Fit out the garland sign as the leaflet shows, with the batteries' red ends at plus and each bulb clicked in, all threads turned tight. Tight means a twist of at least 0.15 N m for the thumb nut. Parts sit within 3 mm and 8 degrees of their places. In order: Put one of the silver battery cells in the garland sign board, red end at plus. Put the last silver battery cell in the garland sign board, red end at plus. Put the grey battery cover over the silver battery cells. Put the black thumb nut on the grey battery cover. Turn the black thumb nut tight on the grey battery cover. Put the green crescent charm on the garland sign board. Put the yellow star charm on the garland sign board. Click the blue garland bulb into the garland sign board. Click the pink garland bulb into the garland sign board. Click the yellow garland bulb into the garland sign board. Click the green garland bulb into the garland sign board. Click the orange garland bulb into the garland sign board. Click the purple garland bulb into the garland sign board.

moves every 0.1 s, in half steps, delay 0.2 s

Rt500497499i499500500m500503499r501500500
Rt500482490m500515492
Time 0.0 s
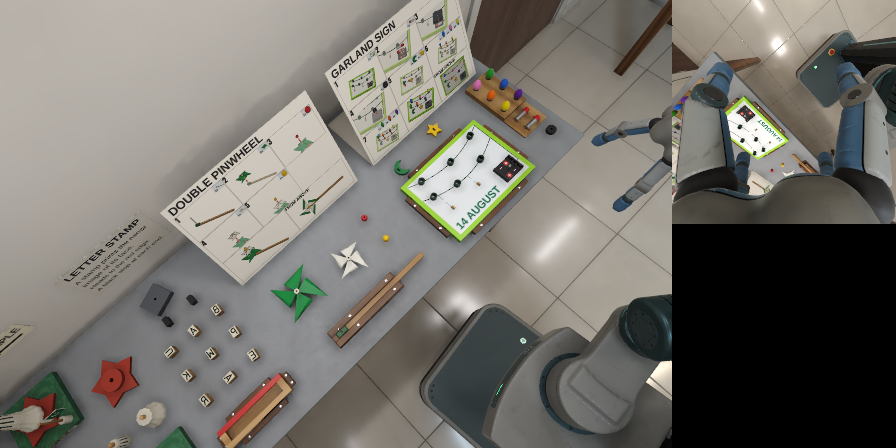C570 R619683341500600500435500424160t500407658i593500658m500593658r407500658e626636272

Rt500476485i483500505m500516491r517500505
Rt500477484i483500505m500516491r517500505
Rt500483487i483500505m500515490r517500505
Ri483500503m500514489r517500503
Ri484500502m500511491r516500502
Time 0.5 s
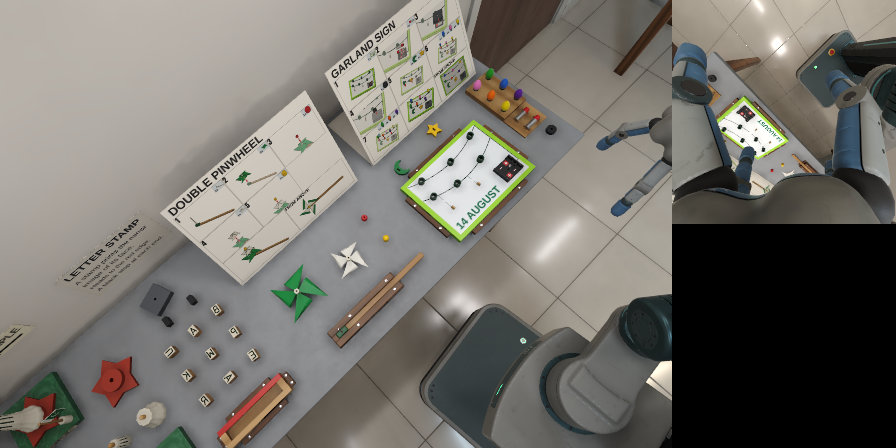C570 R619683341500600500435500424160t500378640i577500662m500613647r423500662e626636272

Rt500499499i488500501m500509492r512500501
Ri491500500r509500500
Ri493500500r507500500
Ri494500499r506500499
Ri494500499r506500499
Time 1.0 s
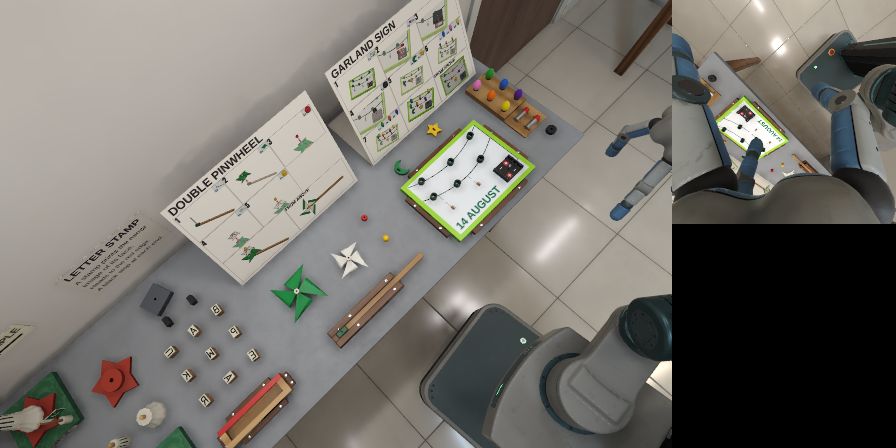C570 R619683341500600500435500424160t500374636i559500664m500625636r441500664e626636272

Ri495500499r505500499
Ri495500499r505500499
Ri495500499r505500499 B505500500
Ri495500499r505500499 B518500500
Ri495500498r505500498 B531500500
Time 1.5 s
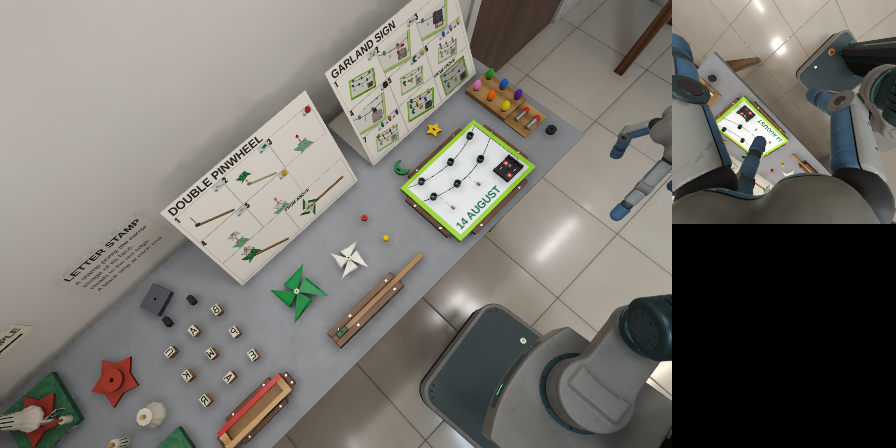C570 R618682342500600500435500424160t500374636i551500663m500626636r450500663e625636272

Ri496500498r504500498 B535500500
Ri496500498r504500498 B529500500
Ri495500498r505500498 B515500500
Ri495500498r505500498
Ri495500498r505500498
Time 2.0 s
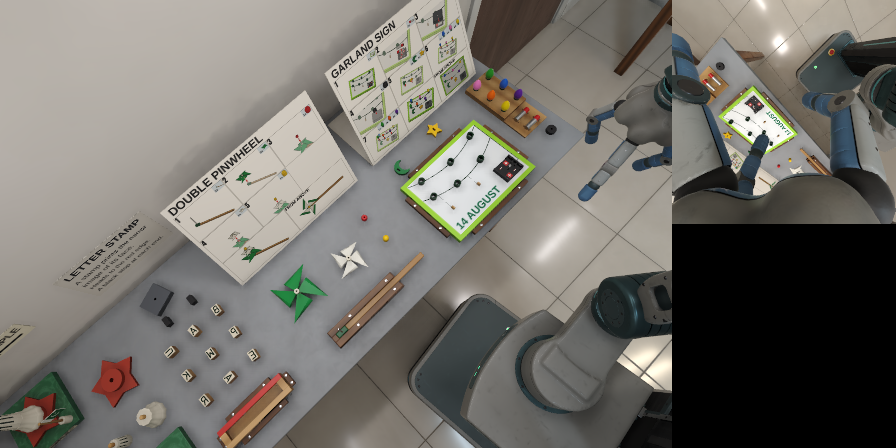C570 R607683351500600500435500424160t500374636i543500660m500626636r457500660e614636282

Ri496500498r504500498
hold
hold
hold
hold
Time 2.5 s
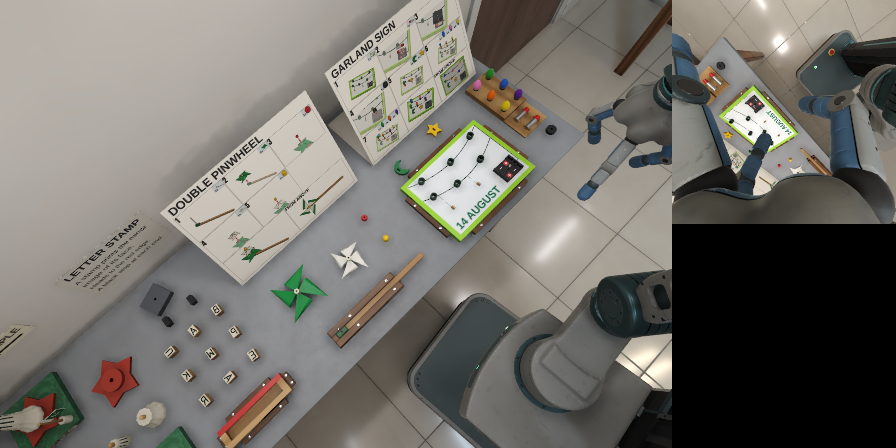C570 R608683351500600500435500424160t500374636i539500658m500626636r461500658e614636281

R500500522500506500500
R500500547500516500500
R498502578500526500500
R497502596500536500500
R496508606500546500500
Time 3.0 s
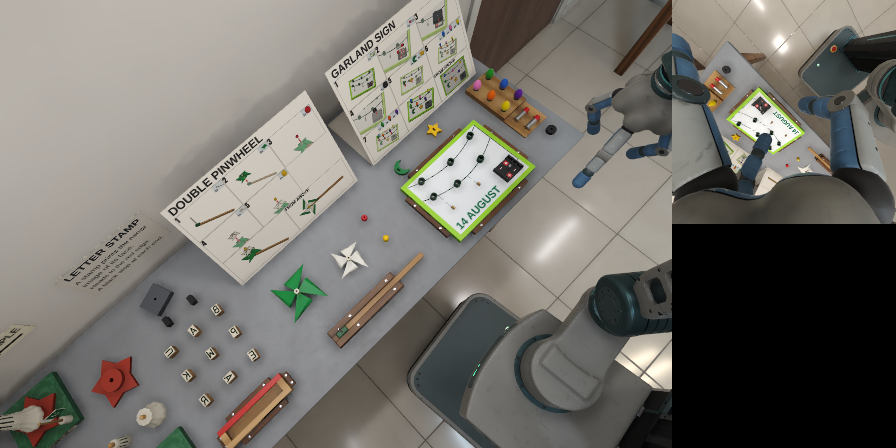C570 R607683360500600500427500432160t500374636i539500658m500626636r461500658e612637291

R497516614501552498500
R498526612501556498500
R497536609503560499500
R496550602503562499500
R497564593503564499500
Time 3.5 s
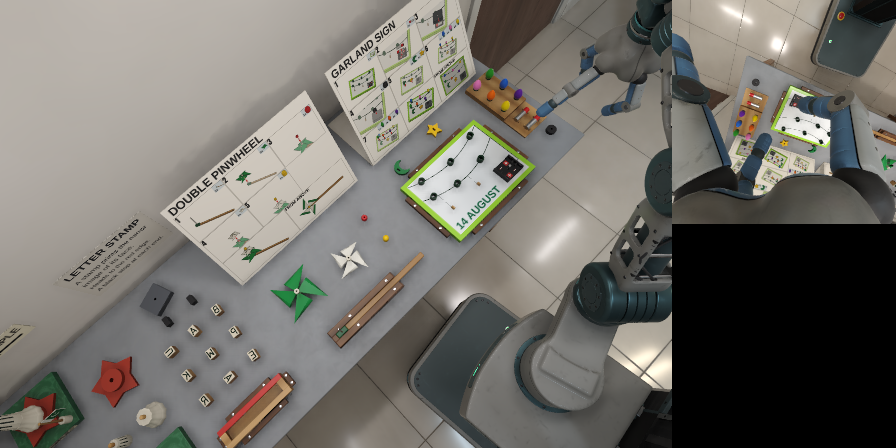C570 R607688389499600499403499474160t500374636i539500658m500626636r461500658e606645321

R499580580503564499500
R501590568501562498500
R500600552501560498500
R498608539503560499500e503524520
R499610524503556499500
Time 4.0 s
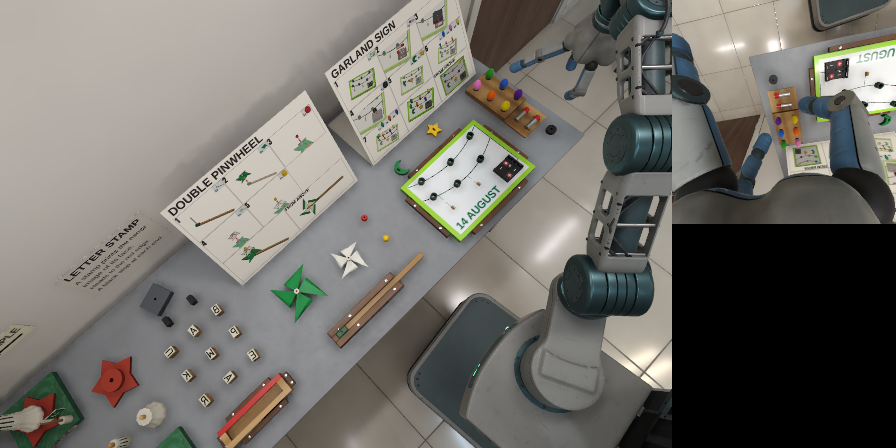C570 R606710410500600499405500532160t500374636i539500658m500626636r461500658e602657339

R502610514503552499500
R498608508503544499500
R499600502502536501500
R500576500502524501500
R501552498502512501500
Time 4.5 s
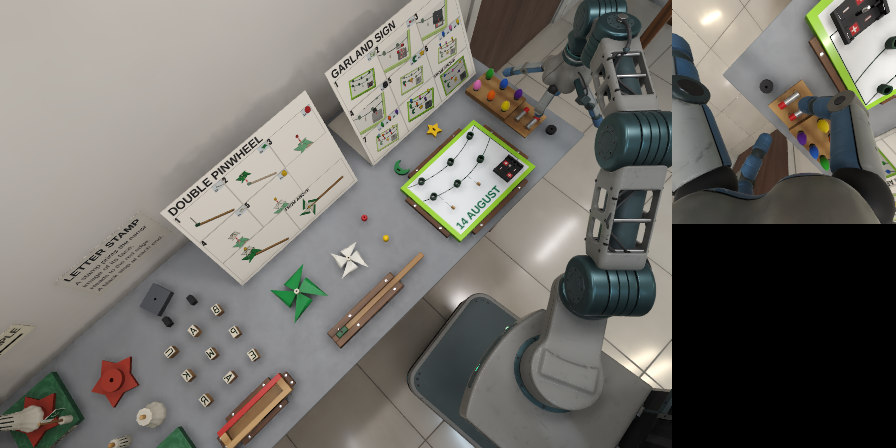C570 R606739414500600499429500570160t500374636i539500658m500626636r461500658e603662343

R499524497
hold
R500500500
hold
R498502499
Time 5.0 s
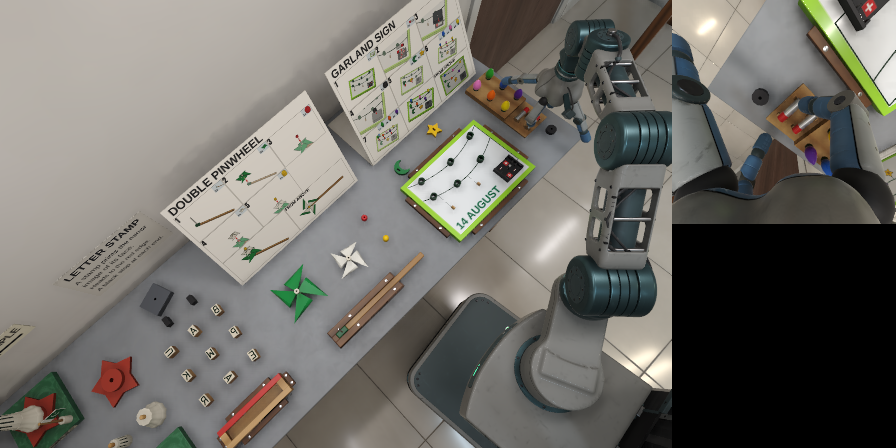C570 R606746413500600500433500574160t500374636i539500658m500626636r461500658e603663343

R491514495
R484528492
R488538494
R493542496
R498536499
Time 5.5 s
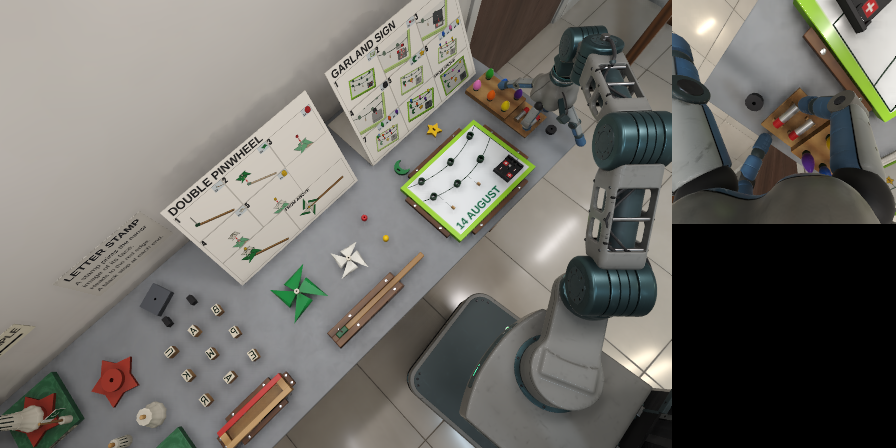C570 R604751412500600500433500574160t500374636i539500658m500626636r461500658e602663344

R498524499
R499520497
R500520500498498499500
hold
hold
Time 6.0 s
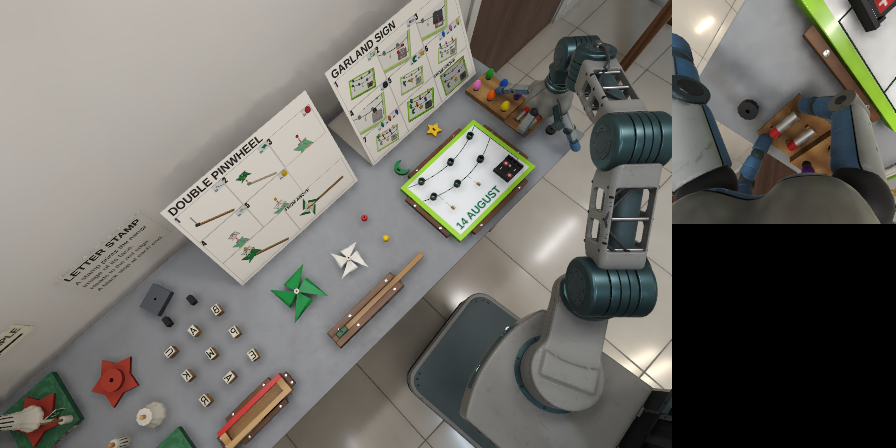C570 R603755412500600501433499574160t500374636i538500657m500626636r461500657e602664345

R501520498i498500501r502500501
hold
Ri499500501r501500501
Ri499500500r501500500
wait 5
R501510498
R501498498
R501480498
R497462494
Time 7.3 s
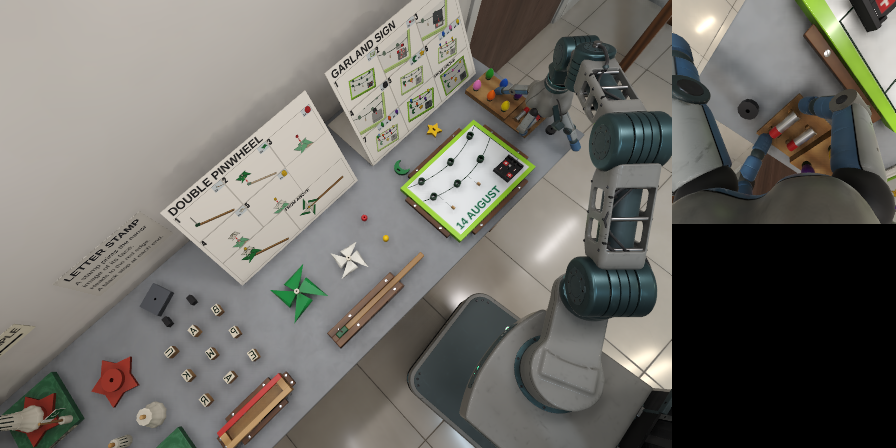C570 R603755412500600500432500574160t500374636i538500656m500626636r462500657e602664344

R475458466e498462465
R453468435
R443482414
R437494409
R436498410497498501500
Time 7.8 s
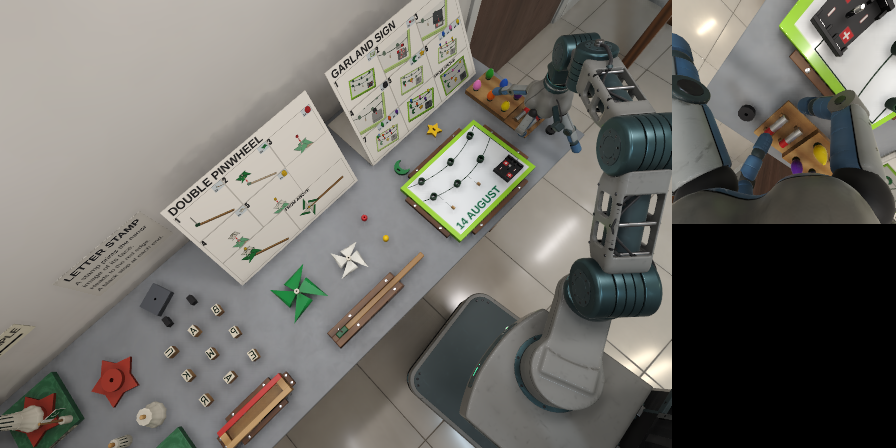C570 R595746400500600501432500574160t500374636i538500657m500626636r463500657e600653333

R442498416
R455500434
R469502455
R484500478
hold
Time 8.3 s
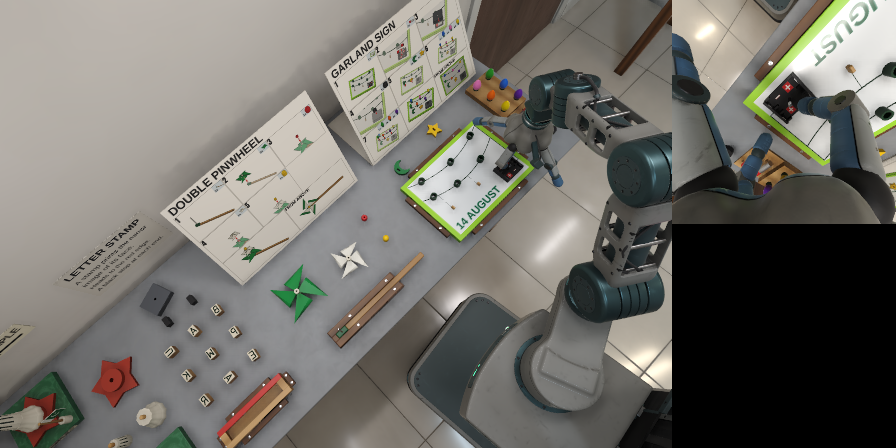C570 R583746381500600501432500573160t500374636i538500657m500626636r463500657e596644320

hold
R500502500500500500500
hold
hold
Ri501500501r498500501
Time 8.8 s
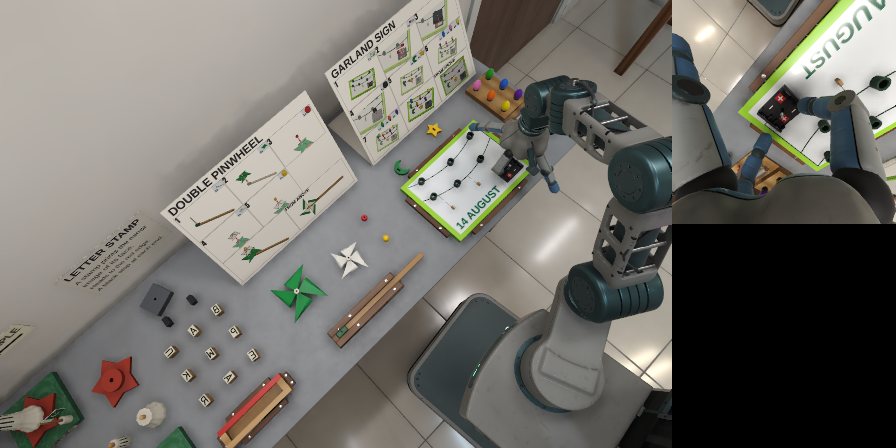C570 R581746380500600500432500573160t500374636i538500657m500626636r462500657e596644320

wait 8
R508486511
R517476527
R534478552
R546486571
R556492583500502500500
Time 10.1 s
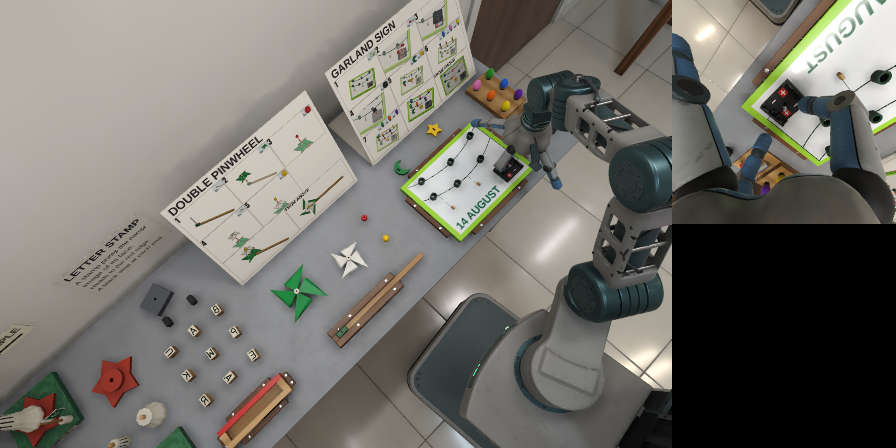C570 R585743386500600500432500573160t500374636i539500658m500626636r461500658e597645322

R558496587
R555500585
R550504578503502499500
R537506558
R525506538
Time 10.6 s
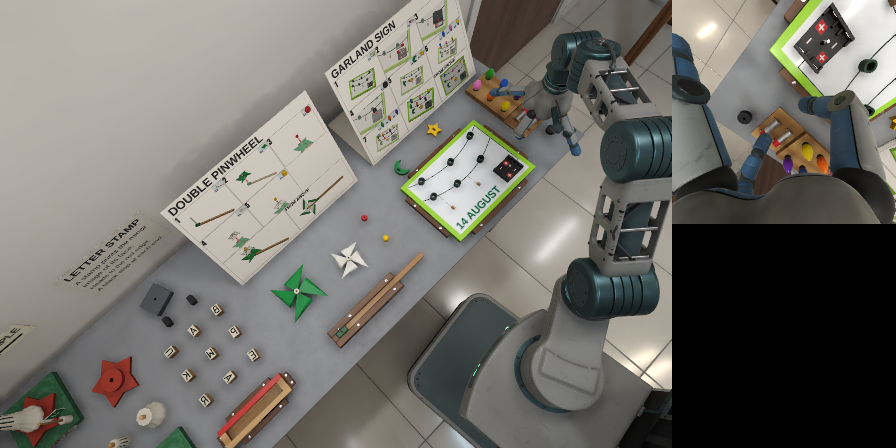C570 R598742406500600499432500574160t500374636i539500658m500626636r461500658e600657339

R512502520
hold
hold
hold
R500516500
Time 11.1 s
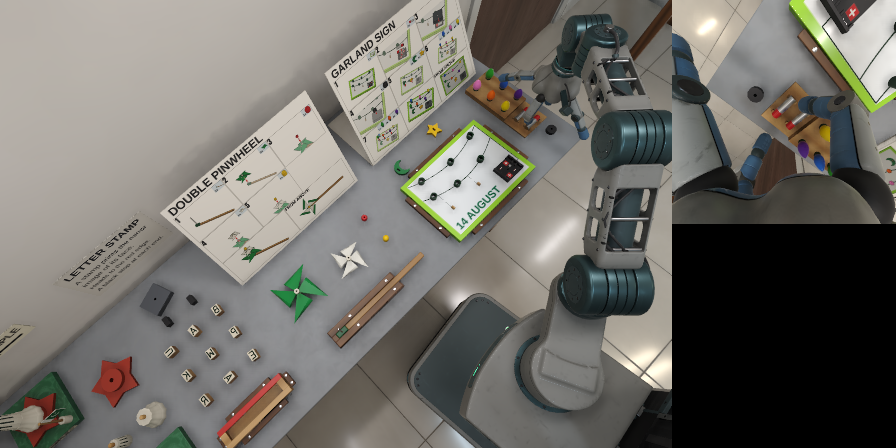C570 R603742413500600500433500574160t500374636i539500658m500626636r461500658e601661343

R502532501500502500500e508516506
R502542501
R500540500
R497534501
R498524499
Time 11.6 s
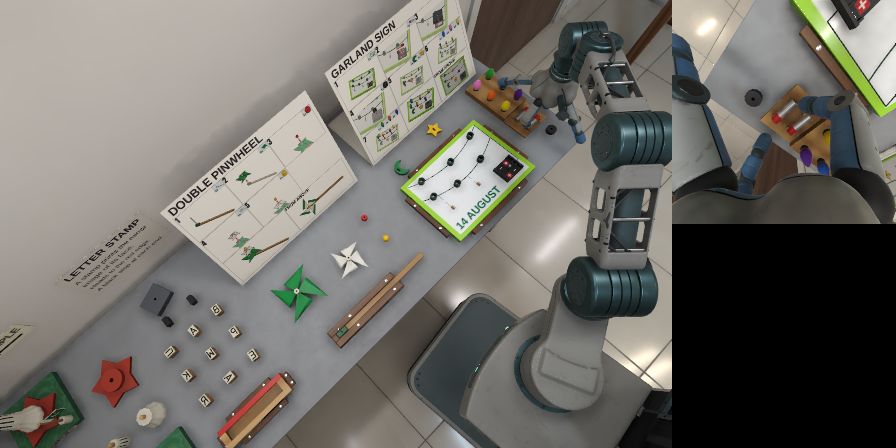C570 R604749413500600500434500575160t500374636i539500658m500626636r461500658e602664344

R500512500
hold
hold
R500500500
Ri498500501r502500501
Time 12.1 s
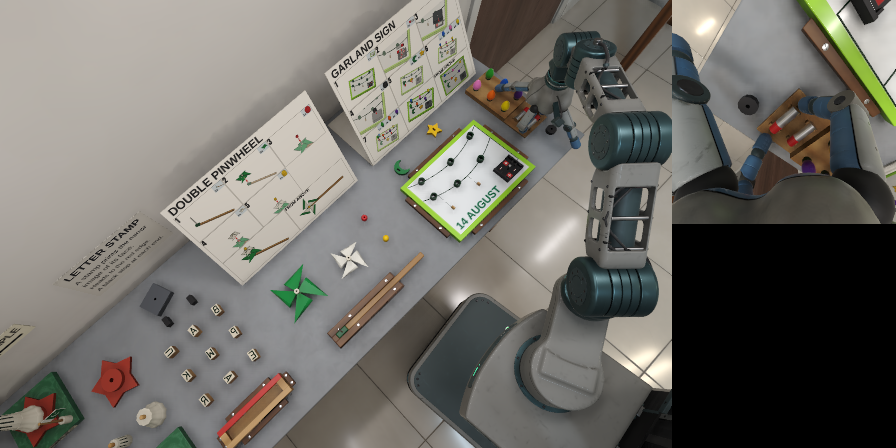C570 R603754414500600500433500575160t500374636i538500658m500626636r461500658e602665345

hold
Ri498500501r502500501
Ri497500500r504500500
Ri496500500r504500500
Ri496500500r504500500
Ri496500500r505500500
Ri496500499r505500499
Ri495500499r506500499
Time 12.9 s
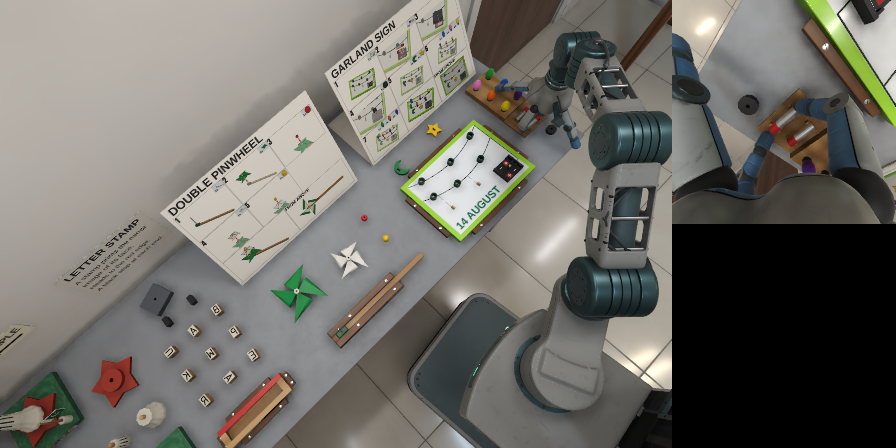C570 R603754414500600500433500575160t500374636i533500659m500626636r467500659e602665345

hold
Ri494500498r506500498
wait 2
R500490500
R500478500
R500462500
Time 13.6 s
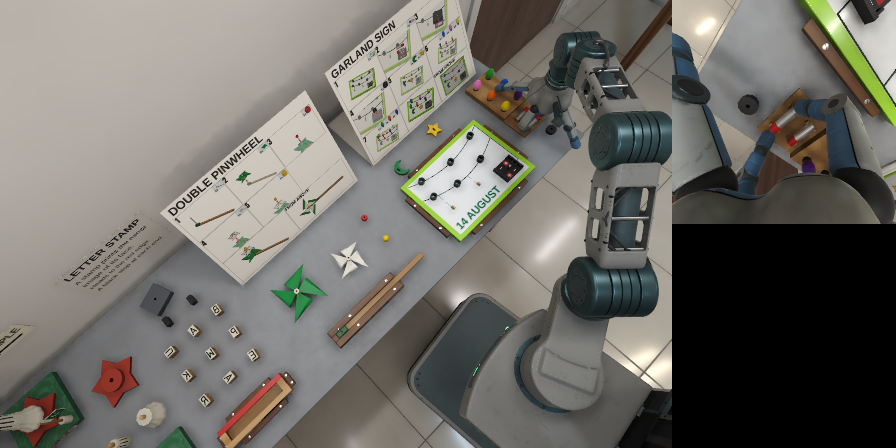C570 R603754413500600500433500575160t500374636i532500658m500626636r468500659e602665345

R497452494
R476452465
R451462434498498499500
R435476412
R430490405500496500500
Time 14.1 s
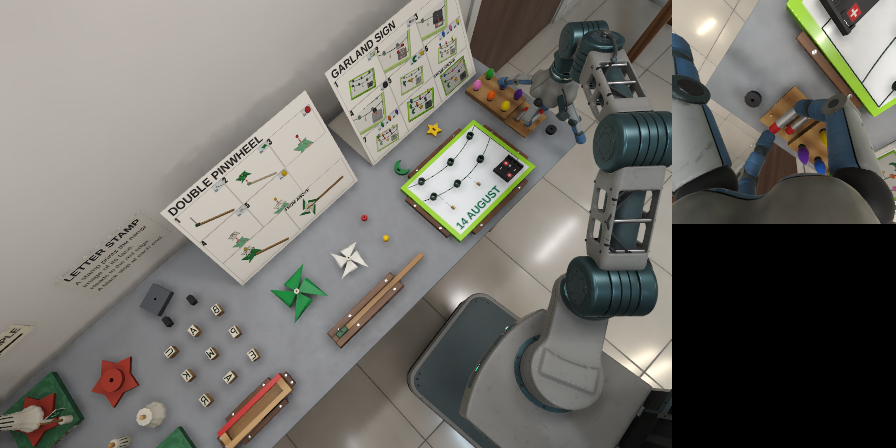C570 R600743409500600501433499574160t500374636i532500658m500626636r468500659e600656337

R432500406
R438504411497498501500
R452508432e494480461
R467510456
R484508478
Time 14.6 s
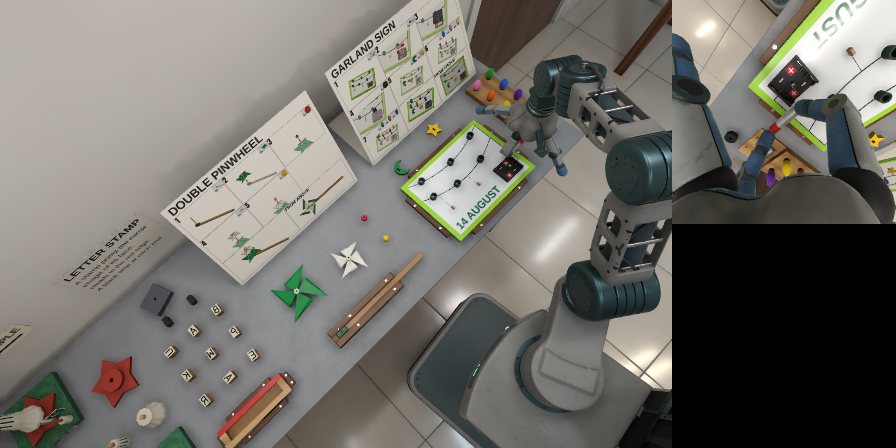C570 R583742385500600501431499573160t500374636i532500658m500626636r468500659e596644320

hold
hold
hold
R498510499
R495518497500498500500
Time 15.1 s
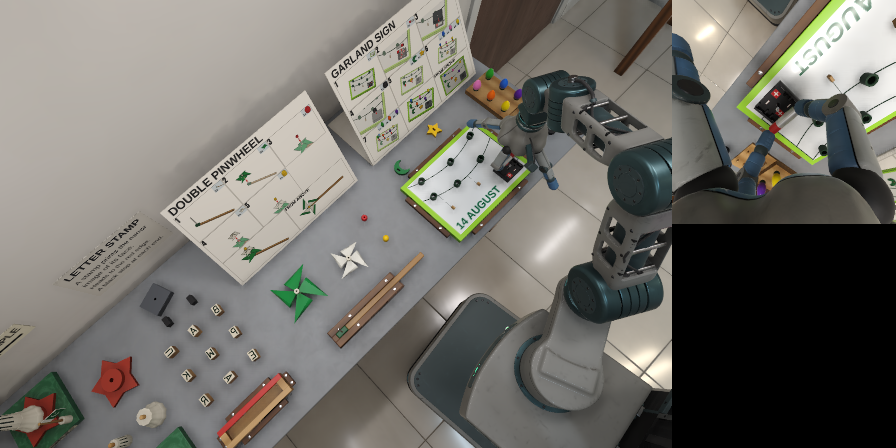C570 R580743380500600500431500573160t500374636i532500658m500626636r468500659e595644319

R496520500
R498520499
R500518500
R500516500
hold
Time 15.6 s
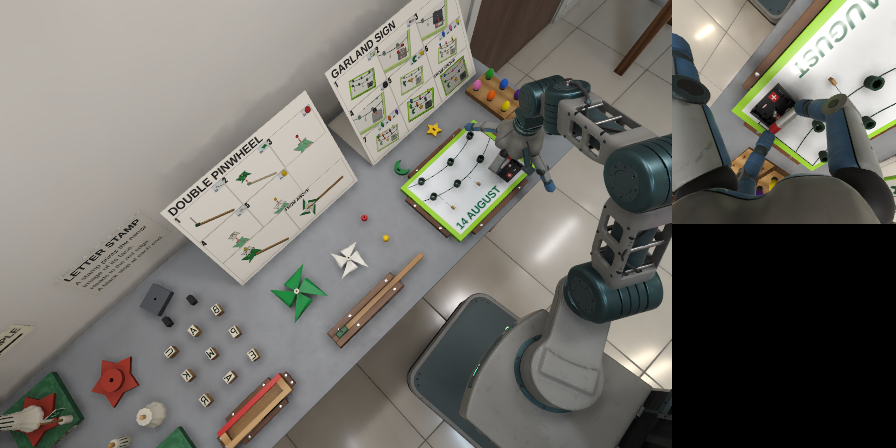C570 R579748380500600500431500572160t500374636i532500658m500626636r468500659e594645321

hold
Ri495500499r503500500
hold
Ri503500500r498500500
Ri502500500
Ri502500500
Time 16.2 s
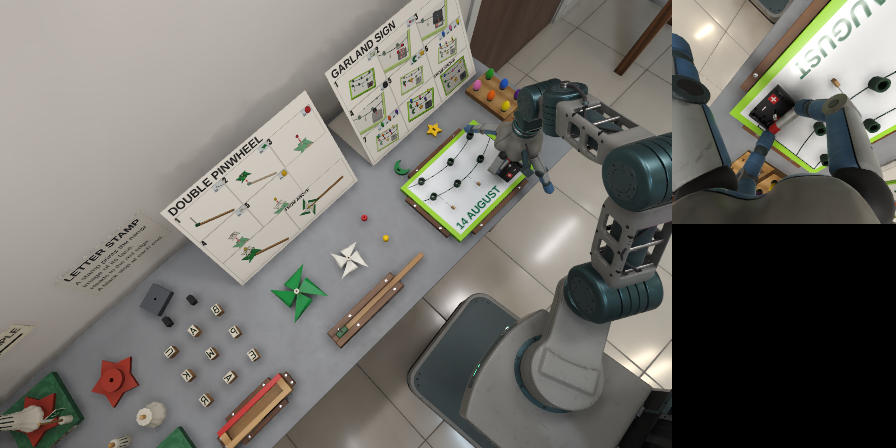C570 R579748380500600501431500572160t500374636i533500658m500626636r468500659e594645321

Ri502500500r498500500
Rr497500500
Ri502500500
Ri501500500r496500501
Rr494500502
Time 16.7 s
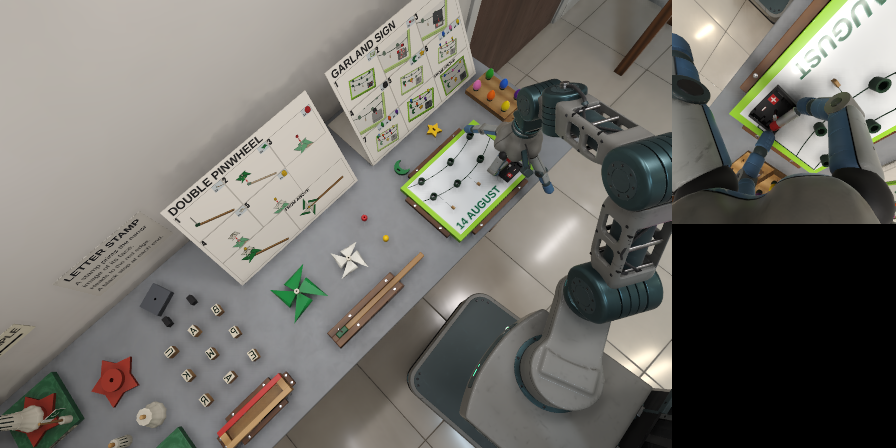C570 R579749380500600500431500572160t500374636i537500659m500626636r467500657e594645321

R500502500
Rr494500502
Rr496500501
Rr497500500
Rr500500499
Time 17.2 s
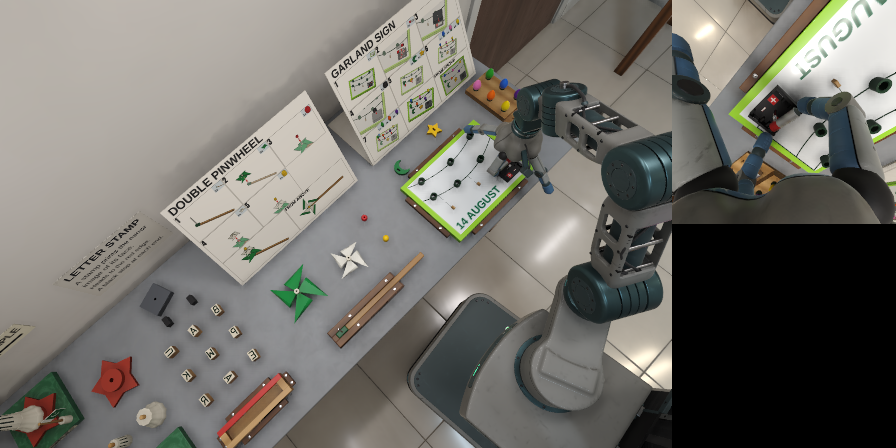C570 R579749380500600500431500572160t500374636i537500659m500626636r460500659e594645321

R500498500i501500499r500500499
R500486500
R501474503r501500499
R509466521i501500500
R522466545500502500500i501500500
R535478572
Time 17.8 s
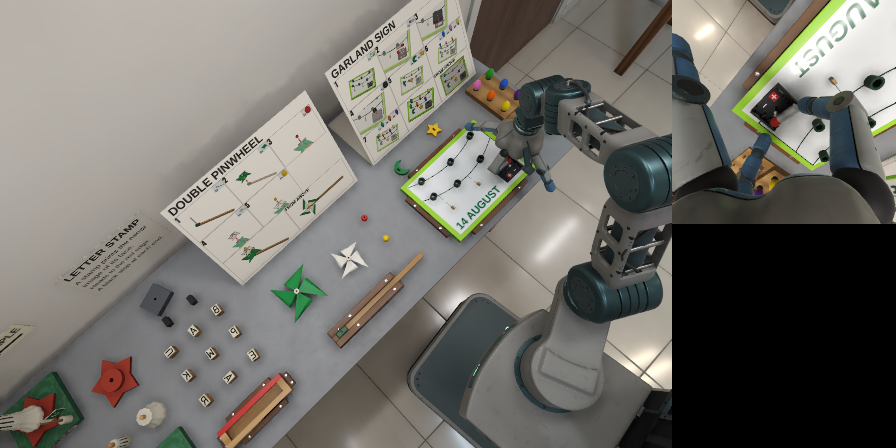C570 R580744382500600500431500572160t500374636i538500658m500626636r461500658e595644320

R542490592500502500500
R547498601500502500500
R548504602500504500500
R546514598
R541528591503502499500
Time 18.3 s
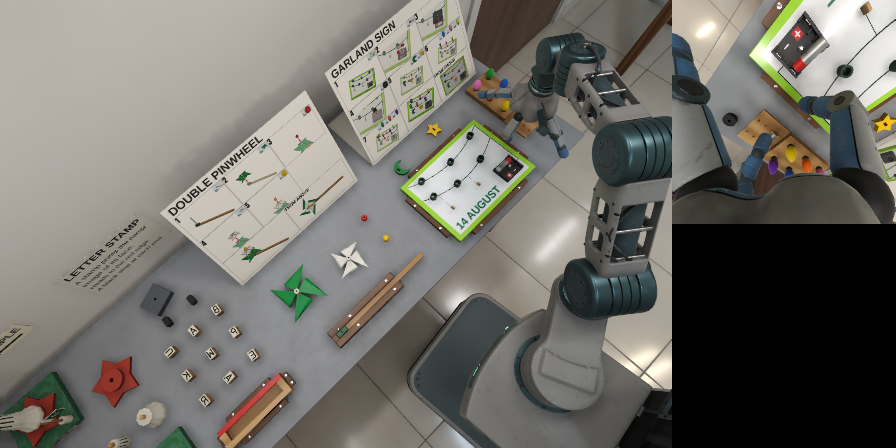C570 R591741406500600499433501574160t500374636i539500658m500626636r461500658e596656337

R527542561
R514550530
R503544511
R499532502
R498518499
